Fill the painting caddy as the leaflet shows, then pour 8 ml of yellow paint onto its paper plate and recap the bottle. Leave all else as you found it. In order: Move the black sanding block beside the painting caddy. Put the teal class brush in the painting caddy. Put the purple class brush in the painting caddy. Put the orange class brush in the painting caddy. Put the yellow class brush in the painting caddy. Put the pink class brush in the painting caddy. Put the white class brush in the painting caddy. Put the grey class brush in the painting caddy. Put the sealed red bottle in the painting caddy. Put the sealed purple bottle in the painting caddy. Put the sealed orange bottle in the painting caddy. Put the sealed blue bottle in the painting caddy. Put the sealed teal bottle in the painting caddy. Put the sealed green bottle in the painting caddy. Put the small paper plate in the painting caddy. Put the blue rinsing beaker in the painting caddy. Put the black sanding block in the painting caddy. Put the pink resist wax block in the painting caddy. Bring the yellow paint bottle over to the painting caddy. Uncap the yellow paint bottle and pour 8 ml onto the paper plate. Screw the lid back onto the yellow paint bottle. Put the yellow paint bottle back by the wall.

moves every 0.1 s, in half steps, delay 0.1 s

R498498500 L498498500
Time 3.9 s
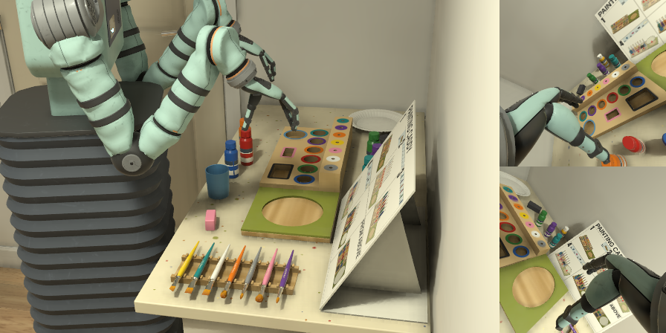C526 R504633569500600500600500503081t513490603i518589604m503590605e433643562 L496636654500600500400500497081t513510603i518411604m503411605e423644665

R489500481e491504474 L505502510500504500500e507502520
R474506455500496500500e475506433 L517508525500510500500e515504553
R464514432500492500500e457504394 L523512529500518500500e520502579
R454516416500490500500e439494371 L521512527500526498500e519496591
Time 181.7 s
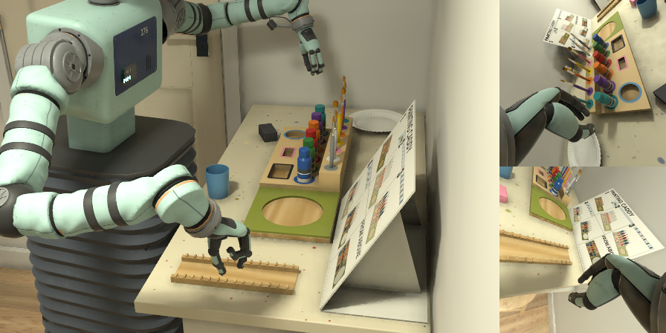C526 R484665489500600500587500550012t513522604i513556606m505536562e395634490 L539648704510598515459490591016t513474604i518447605m503444605e458617737

L529496510515534494500t500502500i500499500m500501500
L529498510515532494500t500504501i500497501
L527498509515532494500
L527498509515534494500
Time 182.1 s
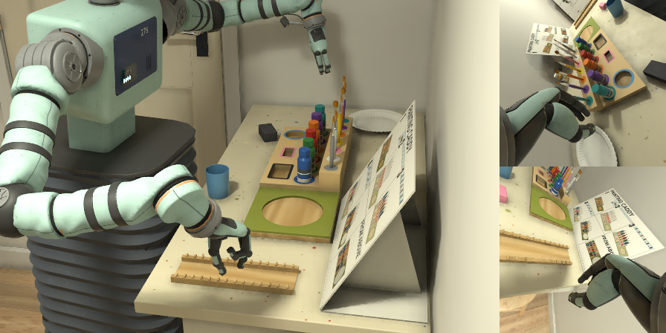C526 R484665489500600500587500550012t513522604i513556606m505536562e395634490 L547648706518596522483481597015t513474604i518447605m503446605e467614735

L527498509514534493500
L527502509514534493500
L527504509515534494500
L525506510515534494500e533508481
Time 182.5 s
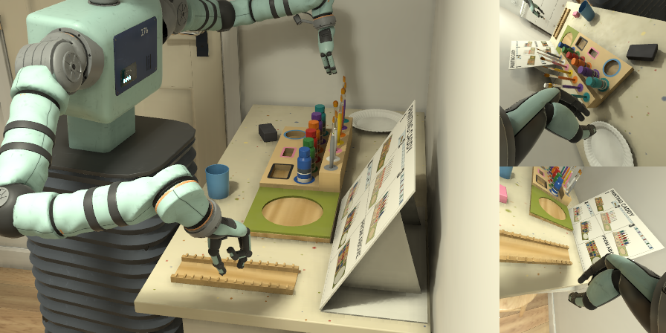C526 R484665489500600500587500550012t513522604i513556606m505536562e395634490 L553649708529592526508470595017t513475604i518446605m503446605e475613732

L525510510515534494500e528516479
L524514508515534494500
L522516509515534494500
L518520508514532493500
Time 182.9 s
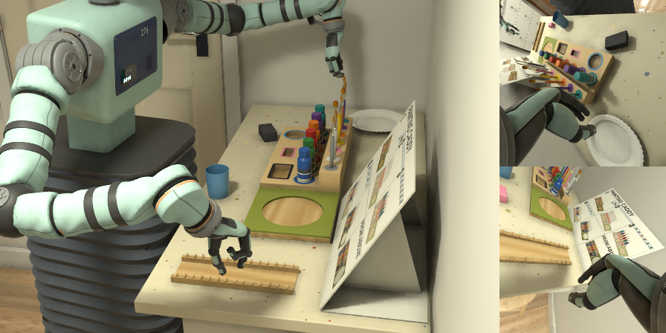C526 R484665489500600500587500550012t513522604i513556606m505536562e395634490 L560652711539588527531460586017t513476604i518446605m503446605e482616727

L515522507514532493500
L510526505515534494500
L508526505515534494500
L506528504515534494500
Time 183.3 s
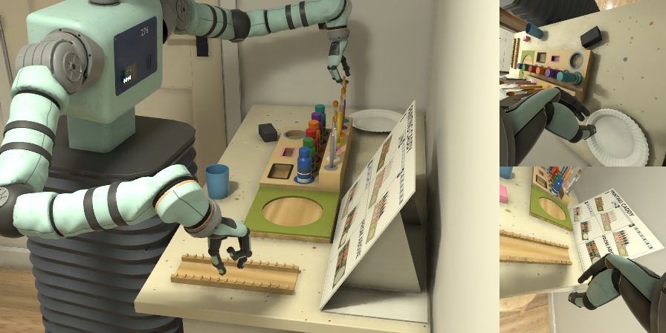C526 R484665489500600500587500550012t513522604i513556606m505536562e395634490 L564658712550583525549449571017t513476604i518446605m503446605e485619724

L505530502515534494500
L501530502515534494500
L499530503514534493500
L498530501514532493500
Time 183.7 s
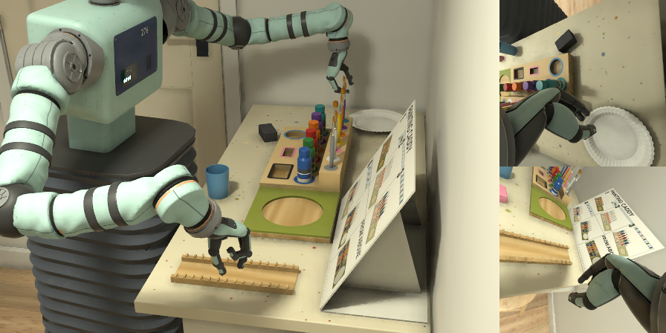C526 R484665489500600500587500550012t513522604i513557606m505536562e395634490 L565665712559578519563440549017t513476604i518446605m503446605e485624721

L496530501515532494500
L496532501515534494500
L499532503515534494500
L496532501515534494500
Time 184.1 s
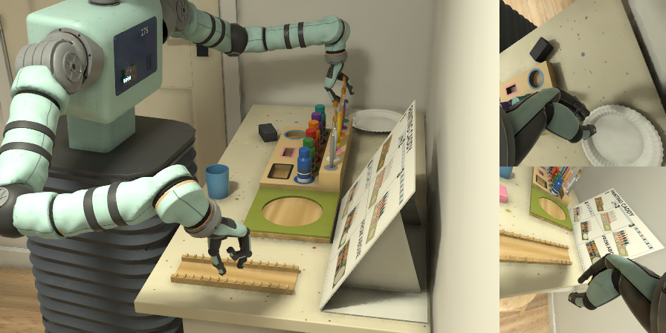C526 R484665489500600500587500550012t513522604i513556606m505536562e395634490 L566673713567574511570433525017t513476604i518446605m503446605e483629720

L496530501513532495500e488526492
L496534501509522496500
L498536501507514497500
L498522501
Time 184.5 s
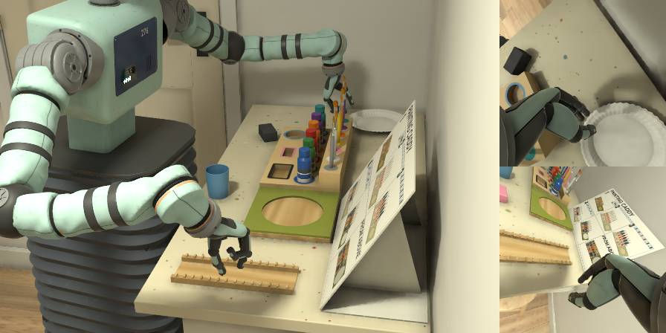C526 R484665489500600500587500550012t513522604i513556606m505536562e395634490 L566681713570571503571430504017t513476604i518446605m503446605e481634718

hold
hold
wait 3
L499496498
hold
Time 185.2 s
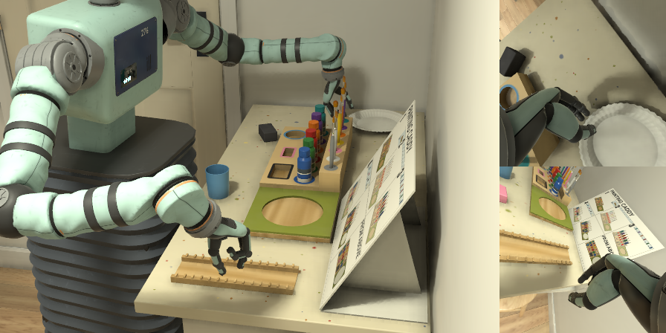C526 R484665489500600500587500550012t513522604i513557606m505536562e395634490 L566683713571571503571429502017t513476604i518446605m503446605e480635718

hold
hold
L496514500
L496530500
L498530501
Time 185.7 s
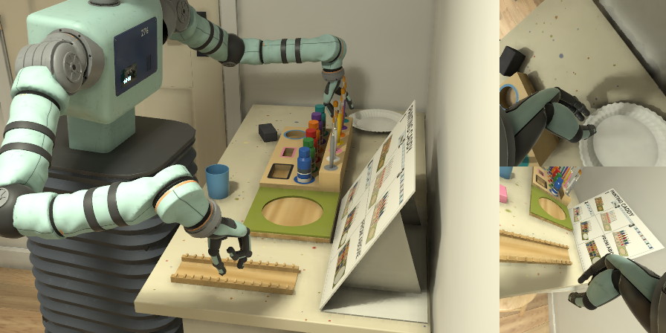C526 R484665489500600500587500550012t513522604i513556606m505536562e395634490 L566684712571571503571429502017t513476604i518446605m503446605e480636717

L500524500
L506514500
L515504501
L520500501499500498500m500499501
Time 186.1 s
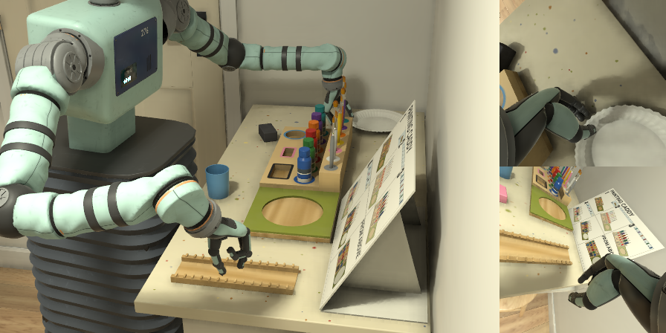C526 R484665489500600500587500550012t513522604i513557606m505536562e395634490 L566690712571571503571429502017t513476604i518446605m503447604e481638715

L520500501
L511500502500500500500
L503500501m500498501
Lm500497501
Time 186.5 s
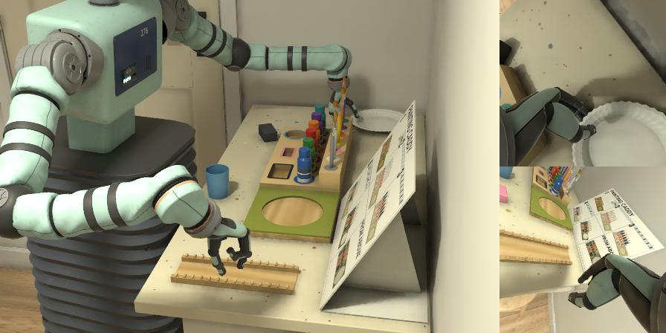C526 R484665489500600500587500550012t513522604i513556606m505536562e395634490 L570690712571571502571429503016t513476604i518446605m503448605e484637713

Lt500498500i500503500m500501501
Lt500496501i500506500m500504501
hold
Lt500495500i500506500m500505500
Lt500494500i500506500m500506500
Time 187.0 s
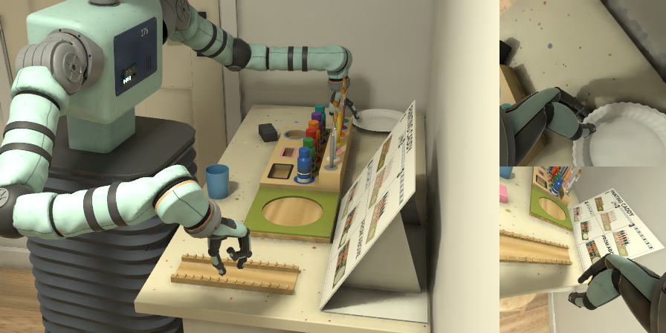C526 R484665489500600500587500550012t513522604i513556606m505536562e395634489 L570691712571571502571429502010t513473605i518451606m503451606e484637713

Lt500494500i500506500m500506500
Lt500494500
Lt500496499i500504499m500501499
Lt500492497i499506498m500502498
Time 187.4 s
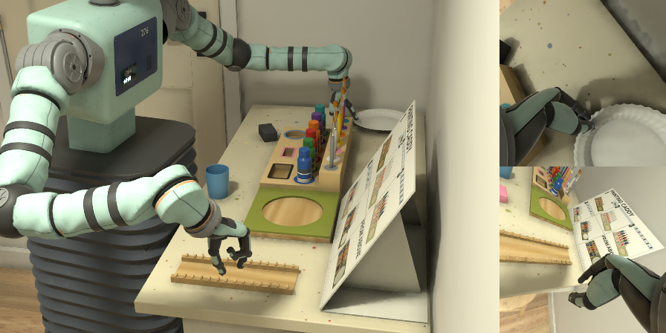C526 R484665489500600500587500550012t513522604i513556606m505536562e395634489 L570691712571571502571429502001t513469606i518455606m503456606e484637713

Lt501488495i499508496m500504497
hold
L498496501499500498500t501487496i499509497m501506498
L498492501498500490500t501488496
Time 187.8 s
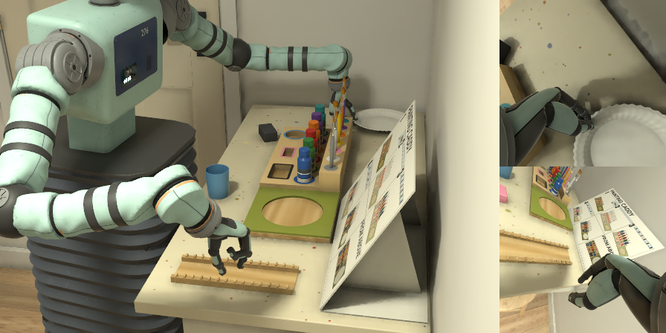C526 R484665489500600500587500550012t513522604i513556606m505536562e395634489 L570691712571571502571429502000t513467605i518456605m503456605e484637713

L496486501497498480500
L494486502495498474500
L496484500493498471500
L496482500493498469500
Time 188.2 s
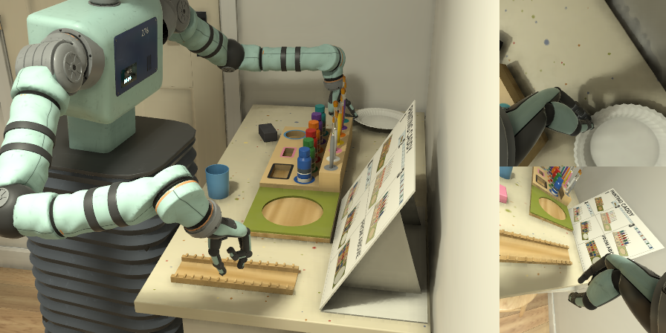C526 R484665489500600500587500550012t513522604i513556606m505536562e395634489 L570688713579561501561421505000t513468605i517457606m504457606e478639716

L496484500493500469500e455522504
L496484501493500469500e457524499
L496478501493498471500
L496450501497498480500
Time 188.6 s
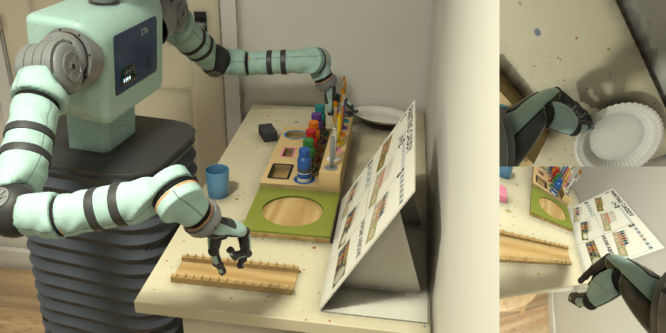C526 R484665489500600500587500550012t513522604i513556606m505536562e395634490 L570685712591541499541409511000t513468605i517458605m504458606e468643718

L498420501498500490500
L498402501e504468526
L498394501e511460528
L499390498500498500500e515452529
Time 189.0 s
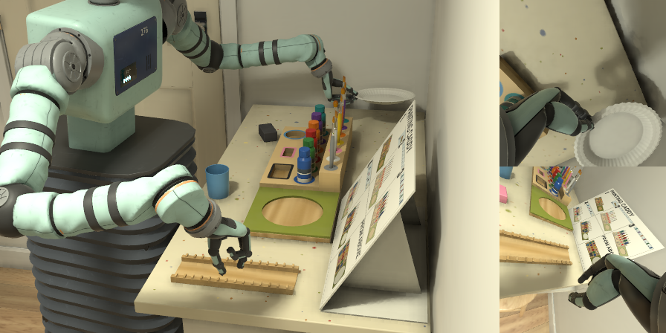C526 R484665489500600500587500550012t513522604i513557606m505536562e395634490 L570669713595532499532406513000t513468605i517458605m504458606e465640722

L499390496500496500500e519448527
L493392488500494500500e520446525
L486400473500492500500
L473428444500492500500
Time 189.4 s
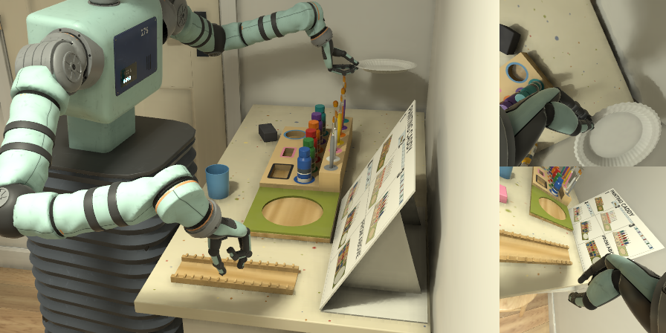C526 R484665489500600500587500550012t513522604i513556606m505536562e395634490 L569646711595532502531406514000t513468605i517458605m504458606e468629728

L459460419500492500500
L452480407500492500500t502487495i500506498m500503498e513482501
L453492402498492501500e524486495
L453498402498492501500e535480491
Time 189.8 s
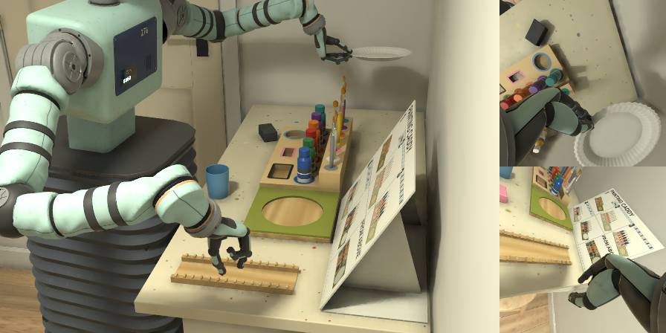C526 R484665489500600500587500550012t513522604i513556606m505536562e395634490 L561635696595531509530406515000t513468605i517458605m504458605e471621731

L453500402499492503500e546480485
L452498401499492503500e557478476
L452498401500492500500e568480466
L451498403500492500500e575488455
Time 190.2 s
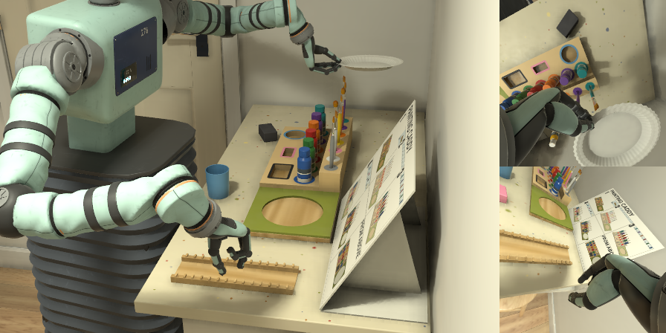C526 R484665489500600500587500550012t513522604i513557606m505536562e395634490 L551635674594532515529406517000t513468605i518458605m504457605e480616728

L451498403499492503500e582496439
L452496400499492503500e587496425
L452496400498492501500e587490412
L452496400498492501500e584478400
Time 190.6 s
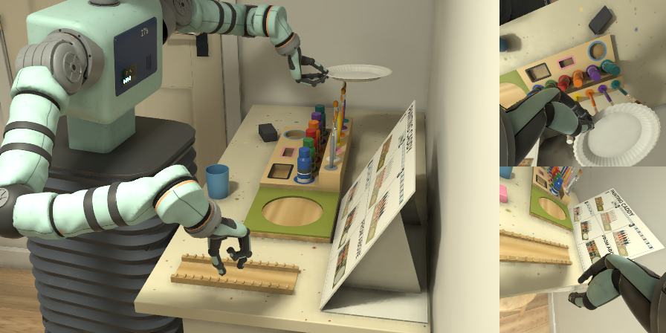C526 R484665489500600500587500550012t513522604i513556606m505536562e395634489 L540636653592532521528406519000t513468605i518458605m504457605e498614715

L452496400498494501500e582454388
L452496400501494502500e577436379
L450496401501492502500e564428369
L450494401498492501500e547420363
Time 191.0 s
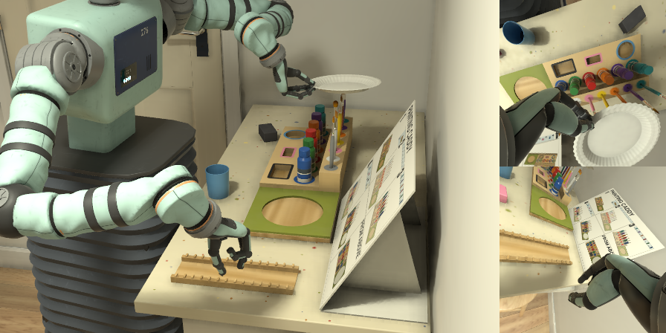C526 R484665489500600500587500550012t513522604i513556606m505536562e395634490 L530636631591531527526406521000t513468605i518458605m504457605e515605691

L451496403498492501500e529426361
L451496403499492503500e511448364
L453496402499492503500e493468368
L453496404498492501500e482480377
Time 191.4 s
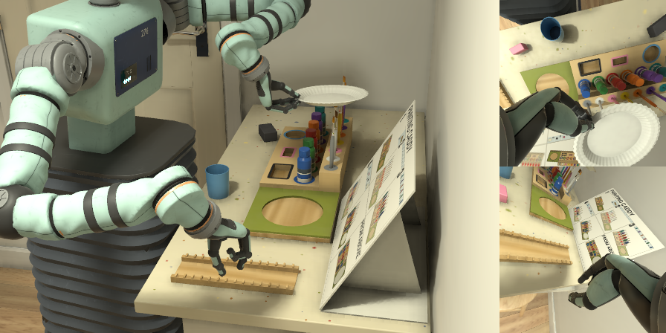C526 R484666489500600500587500550012t513522604i513556606m505536562e395634489 L519636610589531533525406522000t513468605i518458605m504457605e522589660

L452496405498492501500e474488384
L452498405498492501500e465494389
L452500405498492501500e457500397
L456514410498494501500e452516407
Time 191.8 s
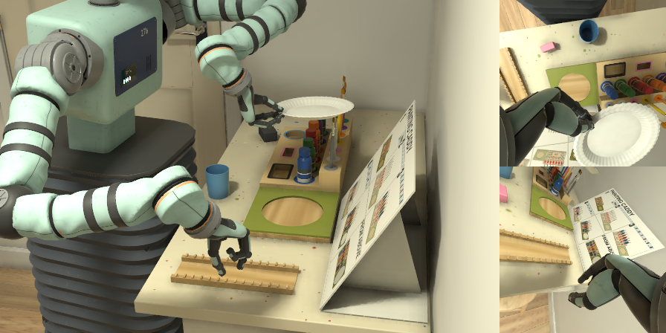C526 R484665489500600500587500550012t513522604i513556606m505536562e395634490 L508636588587531539523406524000t513468605i518458605m504457605e516585633

L459534419498494501500e453538421
L473564444498494501500e463566446
L488590473498494501500e475588473
L495602493498496501500e480598493
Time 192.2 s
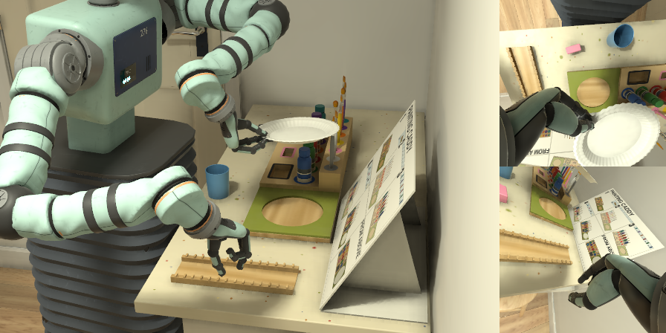C526 R484665489500600500587500550012t513522604i513556606m505536562e395634490 L499644571584531545521406525000t513468605i518458605m504457605e506592616

L498606501498498501500e480600503
L499606503e478598508
L499602503e474592512
L500586504
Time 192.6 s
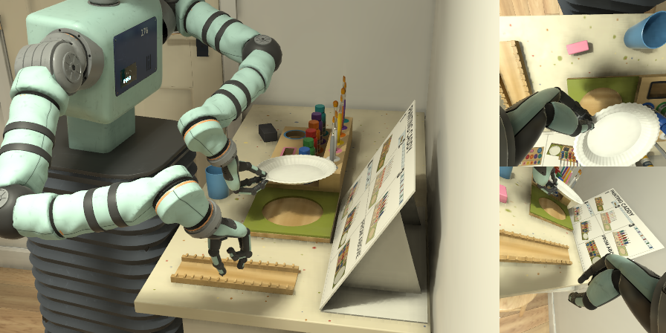C526 R484665489500600500587500550012t513522604i513556606m505536562e395634490 L499667570582531548521406526000t513468605i518458605m504457605e501612615

L500564504
L500536504
hold
Lt502486495i499505498
